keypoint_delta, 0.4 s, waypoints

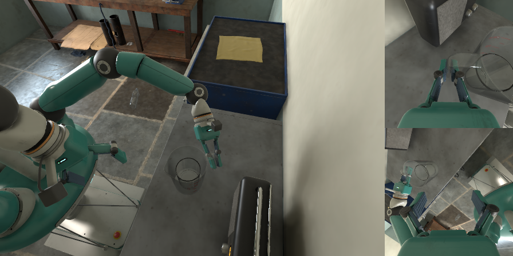R -205 401 183, 30 95 5, -87 30 -40, 96. L 66 578 289, 25 59 -77, -94 -4 -34, 8. Camera 662, -1 80 60, 100 2 0

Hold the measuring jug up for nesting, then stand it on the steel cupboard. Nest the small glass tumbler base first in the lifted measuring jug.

R499500500501499500501499500 L499499500480500492521502507
